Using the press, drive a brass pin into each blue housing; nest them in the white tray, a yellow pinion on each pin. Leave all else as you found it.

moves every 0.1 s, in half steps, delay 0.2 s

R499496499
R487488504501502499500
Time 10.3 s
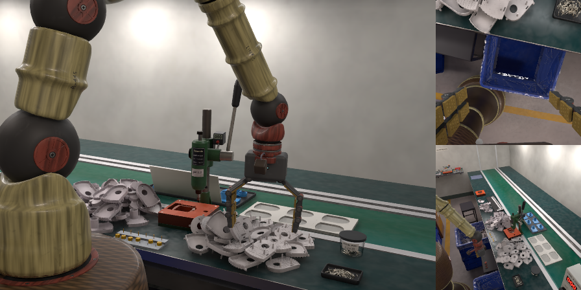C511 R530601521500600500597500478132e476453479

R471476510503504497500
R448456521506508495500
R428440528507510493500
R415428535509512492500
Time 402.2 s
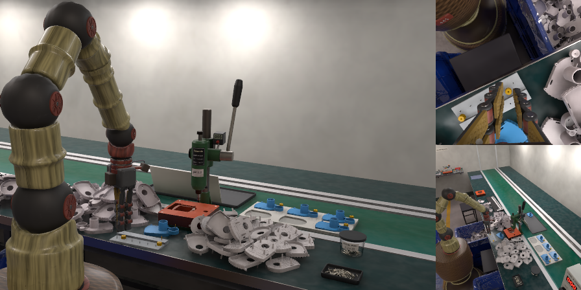C511 R433634610500600499436500577018e417491537

R500496497
R500502497500502500500
R503514497500506500500
R503522497500508500500
R503524497
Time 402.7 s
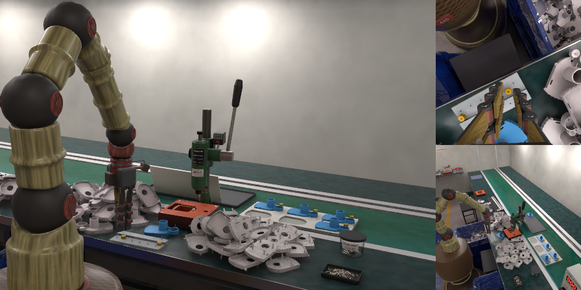C511 R433634610500600499437501577018e417492538

R500518497
R500514497
R500510497
hold
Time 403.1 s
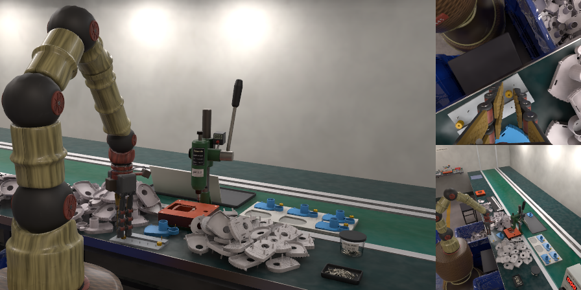C511 R433639610500600499439501579018e418493541

hold
hold
R501496499500500500483
hold
hold
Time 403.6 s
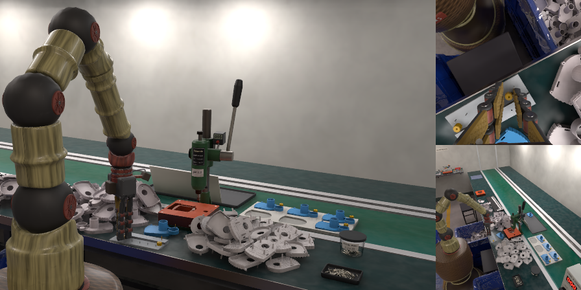C511 R433640610500600499439501579018e418494541

hold
hold
hold
hold
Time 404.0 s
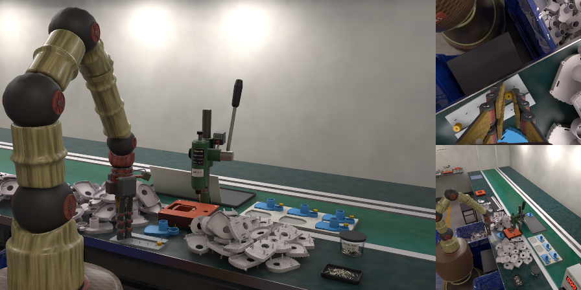C511 R433640610500600499439501579012e418494542

hold
hold
hold
R500476497
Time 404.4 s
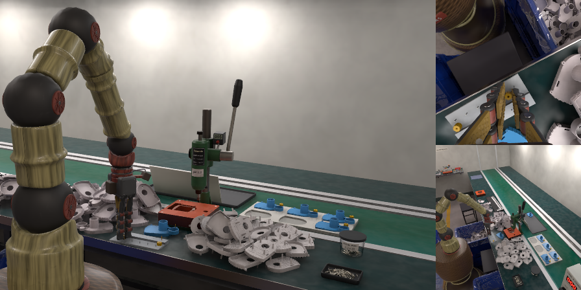C511 R433640610500600499439501579012e418494542

R506454500
R529442514503506500500
R558452528500512500500
R585470542500516500500
R599488551500518500500
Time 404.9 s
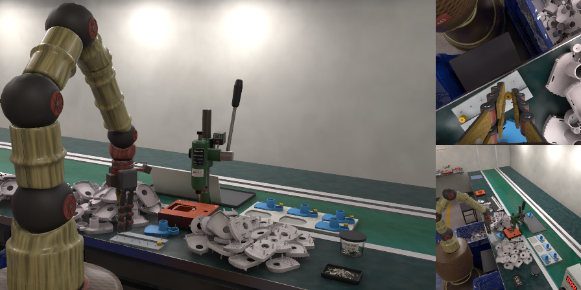C511 R437632611500600500441500581012e419491538

R603498552500518500500
R603498552500516497500
R596498548500514497500
R583498543503512497500
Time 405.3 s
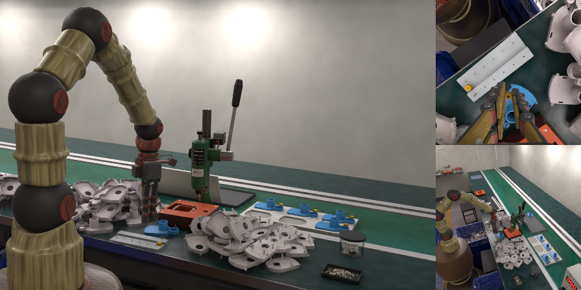C511 R456630622499600499451500587012e428495548

R557506529501508499500
R533510515
R513508505
hold
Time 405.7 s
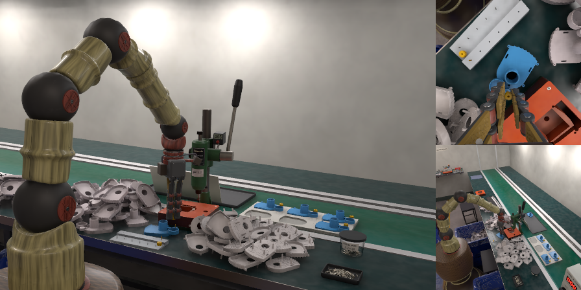C511 R471631629499600499457501590012e435500555

R500498497501500499500
hold
hold
R501482499
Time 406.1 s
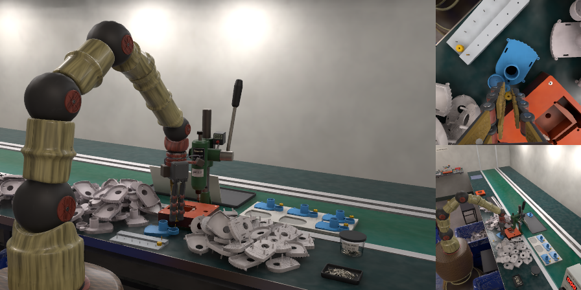C511 R472632630500600500457500590012e435500555

R500468497
R497460494
R495470491
R497502494
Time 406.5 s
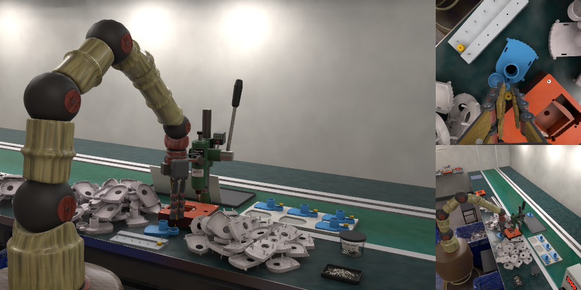C511 R472628630500600500457500590012e434498553

R500532497
R500544497
R501528499
R500510497
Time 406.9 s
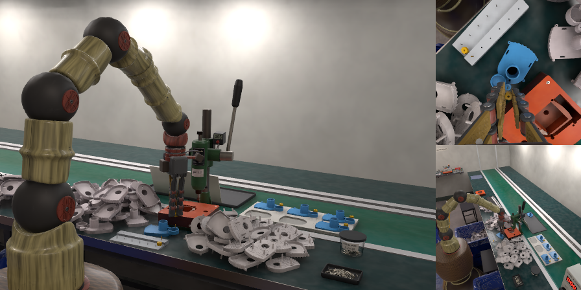C511 R471631629500600499457501590012e435500555

hold
R500496497
hold
hold
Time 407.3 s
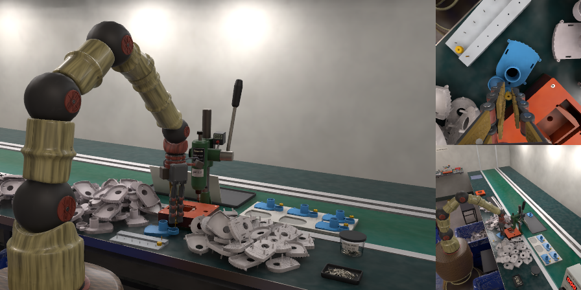C511 R471633629500600500457500590012e435500555

R500500494
R500504492
R499506493
R500506497
R500504497
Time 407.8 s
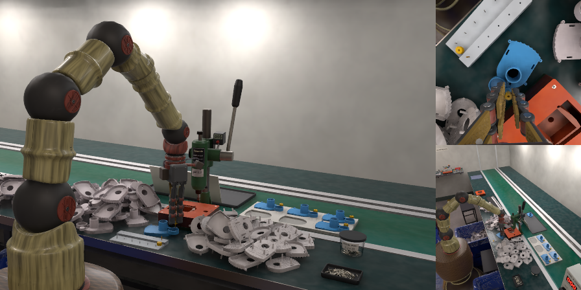C511 R471634628500600500457500590012e435500555

hold
hold
hold
R501502499
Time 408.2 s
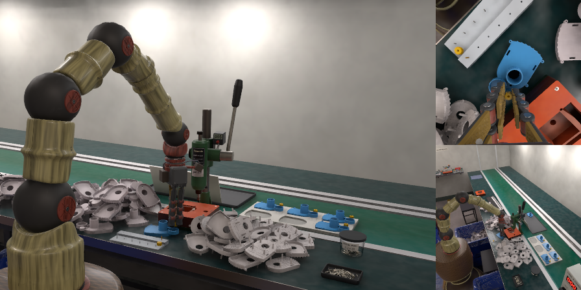C511 R471636628500600500457500590012e435501555

R501508499500502500510
R501506499500502500506
R500500497500500500500
hold
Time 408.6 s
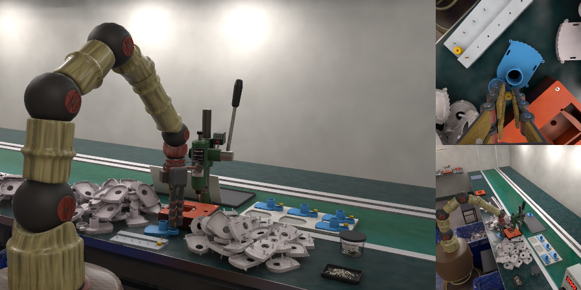C511 R471637628500600499458501591012e436501556

R500496497
hold
hold
hold
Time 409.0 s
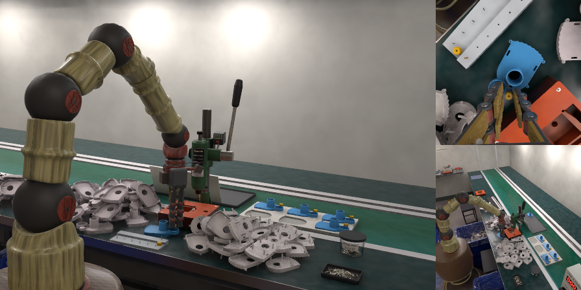C511 R471637628500600499458501591018e436501556

R500480497
R500464497501504501527
R497452497504518499500
R495454494506536497500
R492458494509552498500
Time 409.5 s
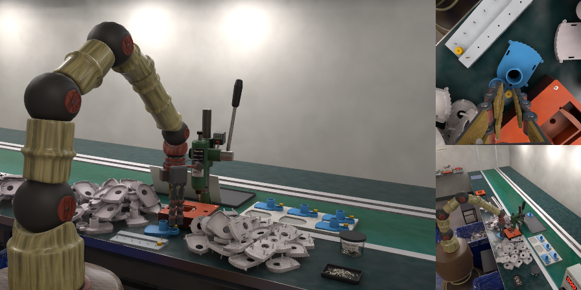C511 R471632628500600500462500593018e434499553

R490462493510564499500
R490468493513568499500
R490470493513570499500
R490474493513570502500
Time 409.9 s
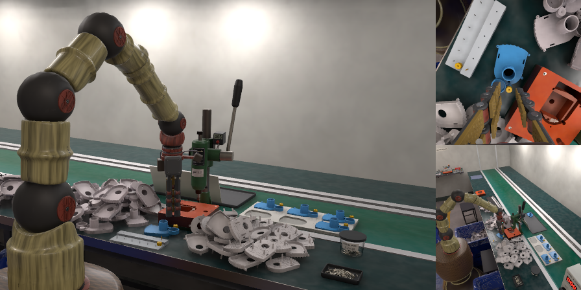C511 R469625627502600506497494600035e430494546

R490478493514568503500
R489484491515568505500
R489486491515568505500
R489488491515568508500
